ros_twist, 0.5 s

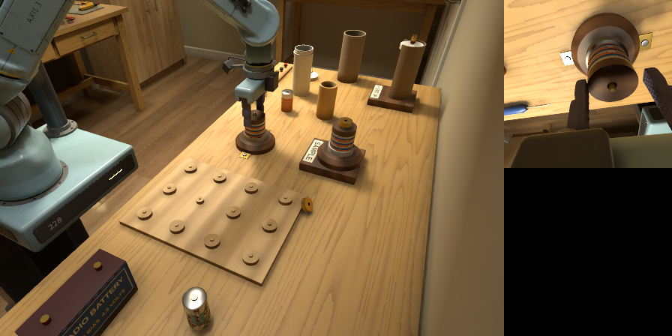R 485 355 85, 1 1 -100, -1 -100 -1, 57. Camera 785 -280 473, -35 69 -63, 90 44 -2

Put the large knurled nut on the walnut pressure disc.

twist: {linear: {x: 0.034, y: -0.024, z: 0.050}, angular: {x: 0.00, y: 0.07, z: 0.00}}
gripper: {position: 0.057}
